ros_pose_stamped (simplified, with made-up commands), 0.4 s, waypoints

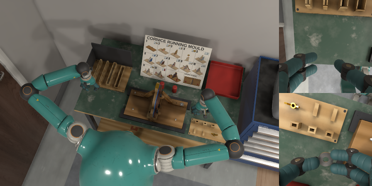R 433 -369 136, -1 -1 -100, -32 95 -1, 15, tips 0 -17 129, 12 15 131, -12 14 130. L 396 303 177, 0 0 -100, 1 -100 0, 28, tips 0 23 146, 12 -22 147, -12 -22 147. Base. Camera -265 -246 1718, 41 15 -90, 28 -96 -3
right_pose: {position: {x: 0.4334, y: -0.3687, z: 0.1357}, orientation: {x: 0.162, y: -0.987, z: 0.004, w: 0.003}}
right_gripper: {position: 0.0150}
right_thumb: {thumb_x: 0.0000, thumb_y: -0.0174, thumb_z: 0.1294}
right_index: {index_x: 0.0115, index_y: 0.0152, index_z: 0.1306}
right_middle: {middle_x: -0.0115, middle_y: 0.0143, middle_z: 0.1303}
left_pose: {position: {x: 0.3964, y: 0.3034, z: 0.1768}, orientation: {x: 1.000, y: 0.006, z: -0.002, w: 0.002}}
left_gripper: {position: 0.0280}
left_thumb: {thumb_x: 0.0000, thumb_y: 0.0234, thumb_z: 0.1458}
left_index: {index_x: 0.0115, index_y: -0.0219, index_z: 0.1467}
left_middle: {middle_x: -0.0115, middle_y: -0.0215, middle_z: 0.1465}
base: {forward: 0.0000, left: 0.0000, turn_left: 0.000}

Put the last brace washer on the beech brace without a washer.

right_pose: {position: {x: 0.4530, y: -0.2347, z: 0.1981}, orientation: {x: 0.274, y: -0.962, z: 0.003, w: 0.006}}
right_gripper: {position: 0.0002}
right_thumb: {thumb_x: 0.0000, thumb_y: -0.0139, thumb_z: 0.1276}
right_index: {index_x: 0.0115, index_y: 0.0123, index_z: 0.1294}
right_middle: {middle_x: -0.0115, middle_y: 0.0123, middle_z: 0.1294}
left_pose: {position: {x: 0.3964, y: 0.3034, z: 0.1766}, orientation: {x: 1.000, y: 0.006, z: -0.002, w: 0.002}}
left_thumb: {thumb_x: 0.0000, thumb_y: 0.0233, thumb_z: 0.1459}
left_index: {index_x: 0.0115, index_y: -0.0216, index_z: 0.1466}
left_middle: {middle_x: -0.0115, middle_y: -0.0212, middle_z: 0.1465}
